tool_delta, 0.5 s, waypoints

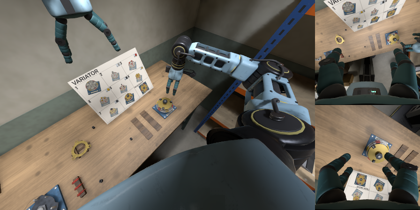R 88 441 418, -3 100 1, -33 0 -94, 74, tips 19 -45 131, 19 45 131, -19 45 131, -19 -45 131. L -188 164 303, 0 100 0, 89 0 45, 112, tips 19 66 131, 19 -66 131, -19 -66 131, -19 66 131. Base. Camera 618, 0 83 55, 100 0 0

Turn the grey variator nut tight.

R523475469500504500501t500500500i500500500m500500500r500500500 L500499500500500500500 B500500500
